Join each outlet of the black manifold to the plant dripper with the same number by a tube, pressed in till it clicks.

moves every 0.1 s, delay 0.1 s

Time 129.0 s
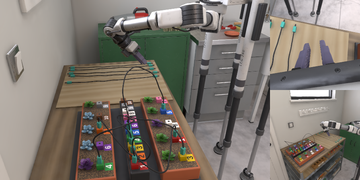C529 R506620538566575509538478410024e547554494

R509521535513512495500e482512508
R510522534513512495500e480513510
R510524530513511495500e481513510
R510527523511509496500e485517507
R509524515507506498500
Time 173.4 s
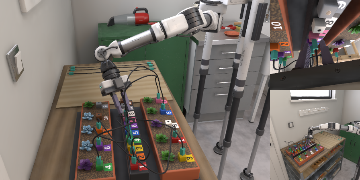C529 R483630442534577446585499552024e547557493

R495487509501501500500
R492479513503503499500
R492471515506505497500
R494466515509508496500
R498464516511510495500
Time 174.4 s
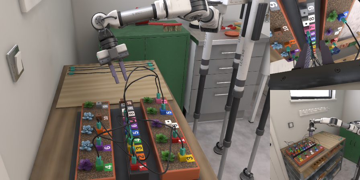C529 R481605459533585458594477527024e551542496

R508494543513512494500
R508498544513512494500
R508501544514512493500
R508505545514512493500
R508507544514512493500
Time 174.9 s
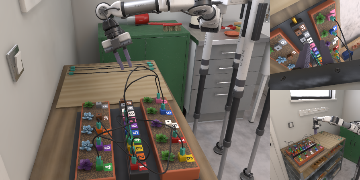C529 R486601484536590473592462495024e555538496

R509508544514512493500
R508510543514512494500e497504499
R508511543513512494500
R508511543513512493500
R508512543514512493500
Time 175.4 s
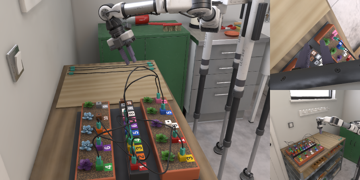C529 R491606506542590486583456465024e554541495

R508512543514512494500
R509513542514512494500
R509512542513512494500
R508513542513512493500
R508513542513512493500e484516504
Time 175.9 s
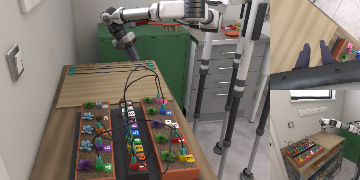C529 R496612529550586497566459437024e548549495

R508514541514512494500e484507508
R509514541514512494500e483504510
R509513541513512494500e482510509
R509514541513512494500e481518508
R508514540513512494500e479514512
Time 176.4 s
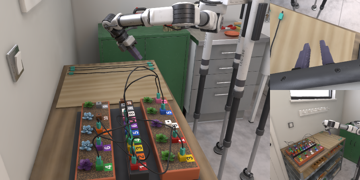C529 R501619551561579504545470416024e538555499

R508514540514512493500e478510515
R509515540514512493500e478516515
R509517539513512494500
R510519537513512494500
R511520533512511495500
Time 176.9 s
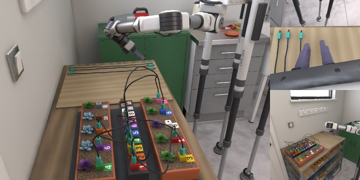C529 R506627571571570508522488403024e527565507

R511523527510509496500
R509521518507506497500
R506516509
R503510503501501500500
hold
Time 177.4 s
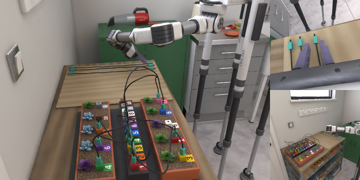C529 R510637582576564508510500401024e523575511

R500501500500500500500
R500500500
hold
R503503500
R508508501
R513514501e503503496
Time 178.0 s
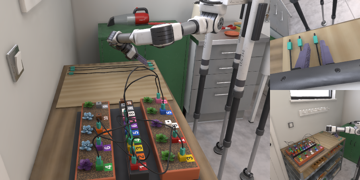C529 R511639582576564508510500400024e523576510

R518519502500499500500
R517519502
R512514501
R505507500
R502503501
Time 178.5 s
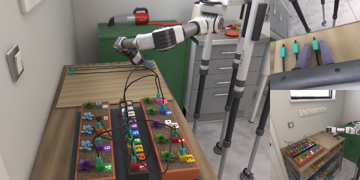C529 R518646583576564508511500401024e525579508

hold
R500500500
R500499500500500500476
hold
R500500500
hold
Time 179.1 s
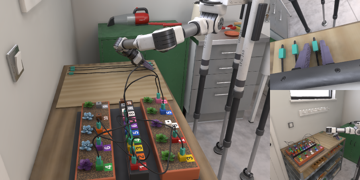C529 R519647583576564508511500401017e525580508

hold
hold
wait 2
R499493497499499502500
R498485493497498505500
R495476484495496508500
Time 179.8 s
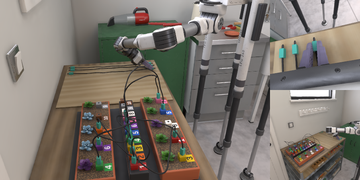C529 R519645582575566508512499401011e526579508

R492470473493494511500
R490470462491493513500
R488472454491493514500e535457479
R487474450491494515500e537462481
R486476449491494515500e539466483
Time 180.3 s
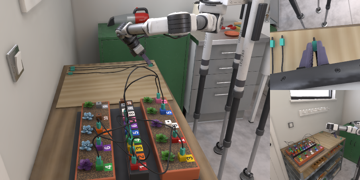C529 R513631564557582506524490403011e538561498

R487478448491493514500
R487478448491493514500
R486478447490493515500
R486478447490493515500e537492488
R486478446491493515500e537498488
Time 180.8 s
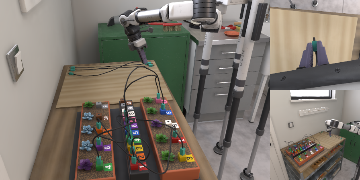C529 R506619537532595497540483410011e559546490

R486479446491493514500
R486480446491493514500
R486480446490493515500e529505492
R486481445490493515500e527511491
R486483444491493515500
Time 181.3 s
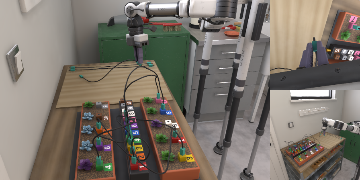C529 R497607505505598482557483420011e579546485

R486485444491493515500
R486488443490493515500
R485493442490493515500
R485499442491493515500
R486507444491493515500
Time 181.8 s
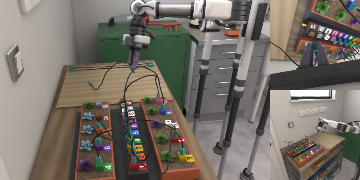C529 R489602475482592466571488431011e589548483

R487515447490493515500
R488526454490493515500
R490536463491494514500
R493540476493495512500
R495538487495496509500
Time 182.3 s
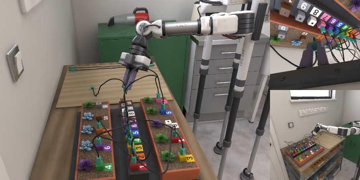C529 R483616453466579450581497441011e594559480

R497529496497498505500e501521497
R499518500e501515498
R500508501500500501500e501507499
R500502500
hold
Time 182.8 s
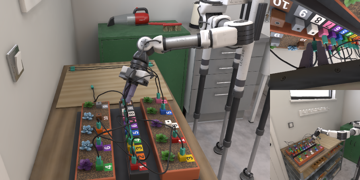C529 R483624452463576447582500442011e594566479

hold
R500503500
R500506500
R499509500
R499511500
R500514500
